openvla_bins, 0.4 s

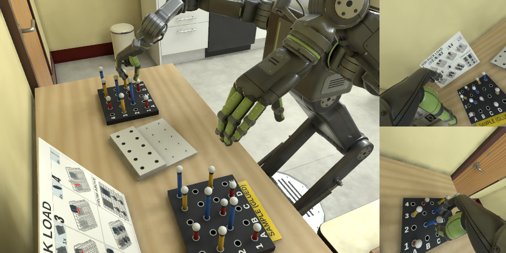R -223 -186 1113, 1 79 61, -96 -18 23, 26, tips 14 26 124, 23 67 125, 7 67 125, -10 39 63, -21 38 57. L 109 -6 527, 0 79 61, 93 -23 30, 96, tips 15 12 123, 21 -106 124, 4 -106 125, -13 -107 122, -28 -104 102. Base. Camera 678, 0 -79 -61

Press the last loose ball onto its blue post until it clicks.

128 126 127 128 128 128 66 128 130 128 128 126 128 128 126 128 128 128 129 128 129 130 128 128 128 128 128 128 255 128 128 128 128 128 128 128 128 128 128 128 128 128 128 128 128 128 128
